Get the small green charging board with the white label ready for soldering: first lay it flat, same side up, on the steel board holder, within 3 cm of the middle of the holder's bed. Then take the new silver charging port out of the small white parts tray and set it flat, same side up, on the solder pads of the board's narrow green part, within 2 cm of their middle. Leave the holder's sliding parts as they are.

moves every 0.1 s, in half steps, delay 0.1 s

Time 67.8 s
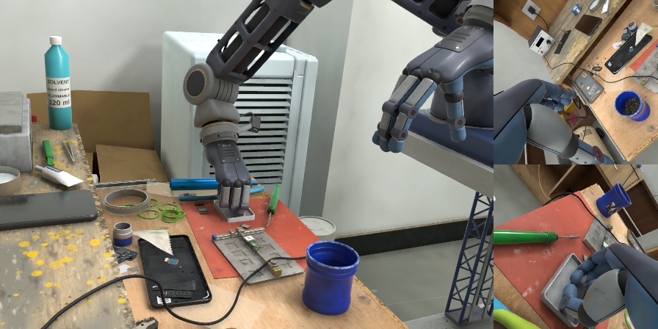C521 R502593436500600500539500408000t514531590i516547591m506537559r492534552e542486446 L550536375500600500592500538081t513510603i518411604m503411605r489410602e622432416

R504468495500518500500i500497499m500500497r500500498
R506462488500528500500
R507460480500534500500m500500498r500501498
R509466473500536500500
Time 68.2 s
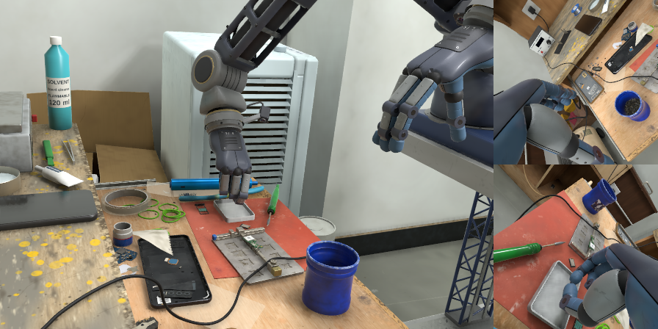C521 R503586434500600500525500403000t514531590i515547591m506537556r492534550e545481446 L550536375500600500592500538081t513510603i518411604m503411605r489410602e622432416

R510474470500536500500e532468483
R509484468500536500500
R509492468500536500500i501496498m500501499r500501499
R510498467498536501500
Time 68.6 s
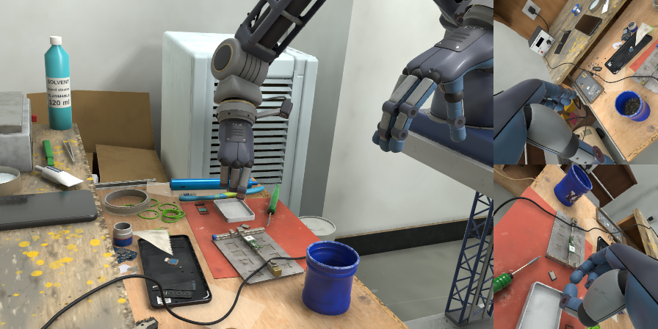C521 R504582428500600500498500400000t514531590i515547592m506537555r492535549e551473443 L550536375500600500592500538081t513510603i518411604m503411605r489410602e622432416

R511498469498536501500
R510498470500536500500
R510498470500536500500
R510500470500536500500
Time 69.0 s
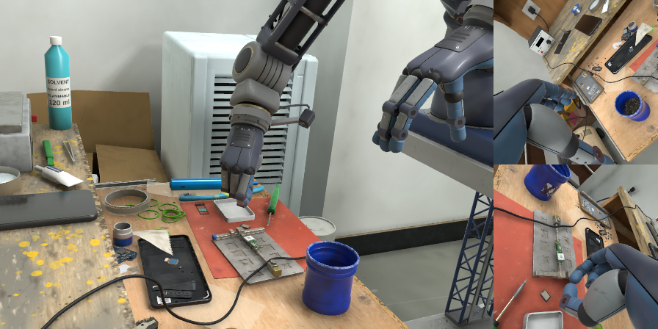C521 R506582421500600500472500404000t515531590i516547592m506538554r492536548e556470440 L550536375500600500592500538081t513510603i518411604m503411605r489410602e622432416

R511500469500538500500
R509498468501536502500
R509498468501536502500
R510500470500536500500
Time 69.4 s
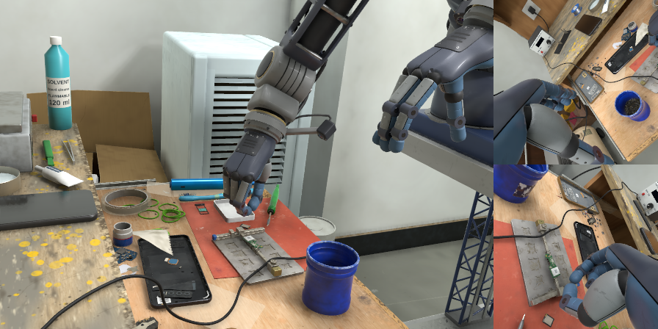C521 R507582414500600500447500415000t515531590i516547592m506538554r492536548e562468436 L550536375500600500592500538081t513510603i518411604m503411605r489410602e622432416

R510502470500536500500
R509502473500536500500
R509502473500536500500
R507500480500532500500
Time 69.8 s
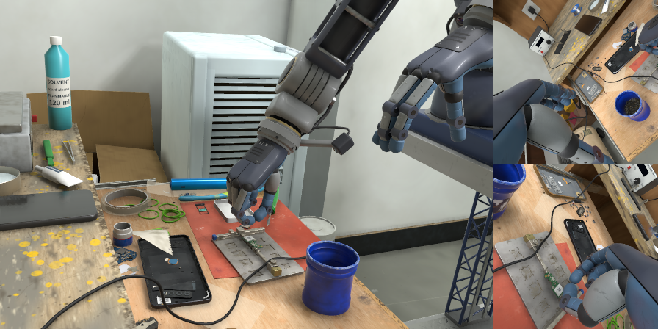C521 R509583408501600500426500433000t515531590i516547592m506538554r492536548e570468429 L550536375500600500592500538081t513510603i518411604m503411605r489410602e622432416

R505498486500524503500
R502498493500516503500
hold
hold
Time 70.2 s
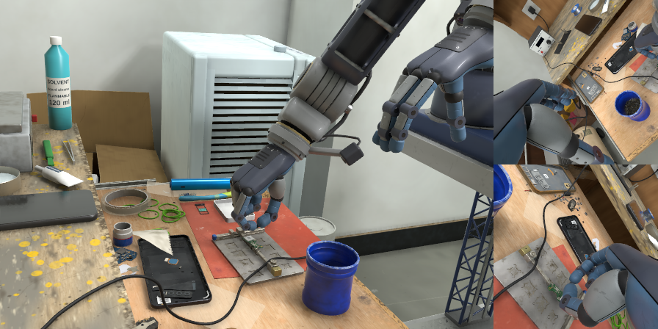C521 R510583405500600500416500445000t515531590i516547592m506538554r492536548e576469424 L550536375500600500592500538081t513510603i518411604m503411605r489410602e622432416

hold
R501506502500498500500
R500516500
R500522500500498500500
R501520502500498500500
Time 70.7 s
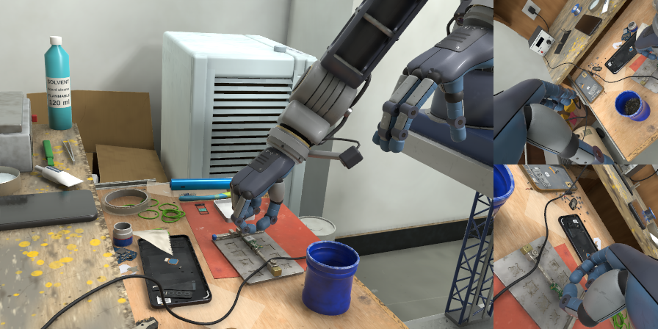C521 R510585405500600500417500444000t515531590i516547592m506538554r492536548e575471423 L550536375500600500592500538081t513510603i518411604m503411605r489410602e622432416

R501516502500498500500
R503514500
R503510500
R501506502
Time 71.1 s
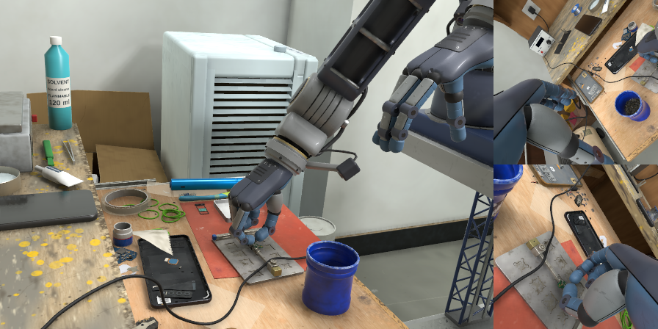C521 R510589405500600500417500444000t515531590i516547592m506538554r492536548e575475421 L550536375500600500592500538081t513510603i518411604m503411605r489410602e622432416

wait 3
Rt500502499i500498499
Rt500501500i500499500
Rt500498500i500502500
Rt500495500i500505500
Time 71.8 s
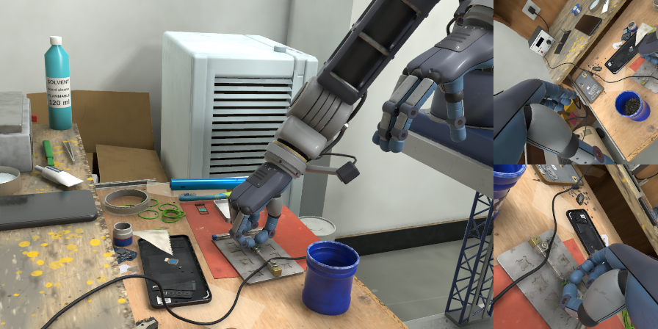C521 R510590405500600500417500444000t514531590i516547592m506538554r492536548e574475420 L550536375500600500592500538081t513510603i518411604m503411605r489410602e622432416

Rt500495500
R502498499i499504500m500499503r500499503
Rm500499506r500499504
Rm500499506r500499505
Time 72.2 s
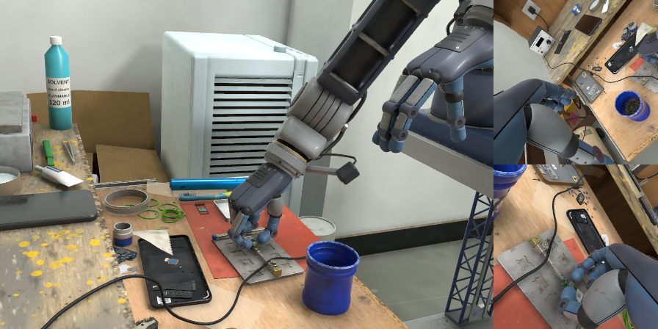C521 R510590405500600500417500444005t514527590i515552592m506537555r492535549e575475420 L550536375500600500592500538081t513510603i518411604m503411605r489410602e622432416

R501494502m500500504r500499504
R501488502m500500503
R501476502r500500502
R501464502r500500501
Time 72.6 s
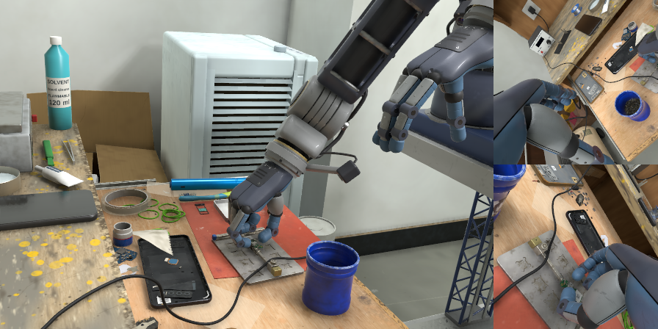C521 R510589405500600500417500444006t514526590i515553592m506536561r492534554e575475421 L550536375500600500592500538081t513510603i518411604m503411605r489410602e622432416

R502448503e504452535
R504432505
R506422511
R511422517
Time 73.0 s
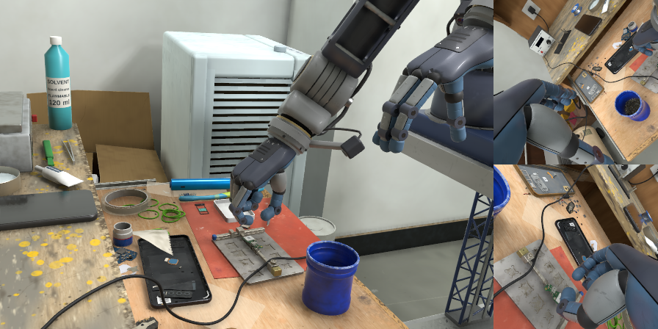C521 R510579405500600500417500444006t514526590i515553592m506536562r492534555e576465427 L550536375500600500592500538081t513510603i518411604m503411605r489410602e622432416

R513432523
R514444525
R512462519
R507482510
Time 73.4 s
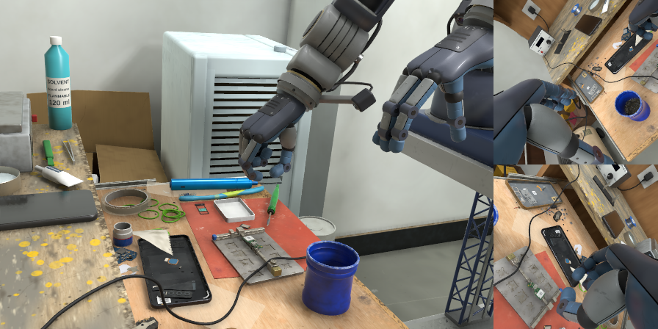C521 R512564409500600500417500444006t514526590i515553592m506536562r492534555e580453438 L550536375500600500592500538081t513510603i518411604m503411605r489410602e622432416

hold
hold
hold
hold
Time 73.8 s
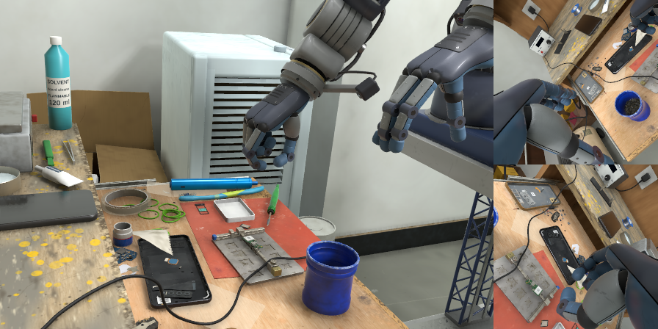C521 R513562410500600500417500444006t514526590i515553592m506536562r492534555e581451440 L550536375500600500592500538081t513510603i518411604m503411605r489410602e622432416

hold
hold
hold
hold
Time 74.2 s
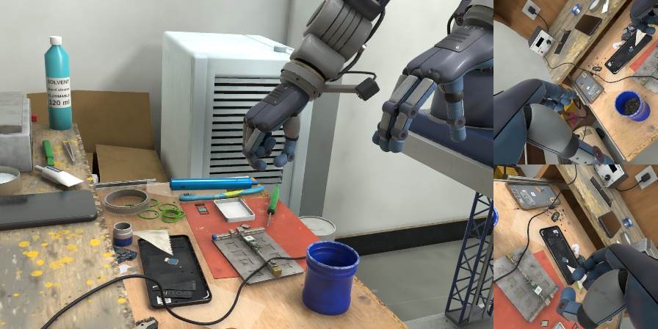C521 R513562410500600500417500444006t514526590i515553592m506536562r492534555e581451440 L550536375500600500592500538081t513510603i518411604m503411605r489410602e622432416

hold
hold
hold
hold
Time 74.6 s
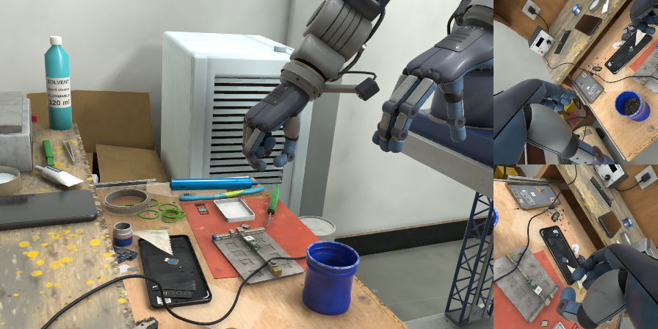C521 R513562410500600500417500444006t514526590i515553592m506536562r492534555e581451440 L550536375500600500592500538081t513510603i518411604m503411605r489410602e622432416

done
